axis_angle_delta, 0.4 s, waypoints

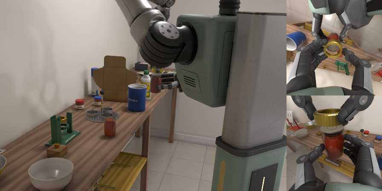R 455 -7 224, 30 93 -20, 95 -31 0, 47, tips 0 -33 144, 23 32 147, 0 32 147, -23 32 147. L 453 0 307, 0 1 -100, -88 48 1, 46, tips 0 29 144, 23 -25 146, 0 -34 147, -23 -24 145. Base. Camera -691 735 590, 83 -48 -29, -49 -87 4

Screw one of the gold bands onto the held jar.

right position: -0.1 0.0 0.1; rotation: -0.76 -0.63 0.14 0.1; gripper: 3.2; thumb: 0.0 3.2 -1.1; index: 0.0 -1.9 -0.4; middle: 0.0 -2.0 -0.5; ring: 0.0 -1.8 -0.4
left position: 0.0 -0.3 -0.3; rotation: -0.66 -0.73 -0.14 0.3; gripper: 3.1; thumb: 0.0 -2.9 -1.1; index: 0.0 1.5 -0.4; middle: 0.0 2.6 -0.7; ring: 0.0 1.4 -0.4
base: 0.0 0.0 0.0
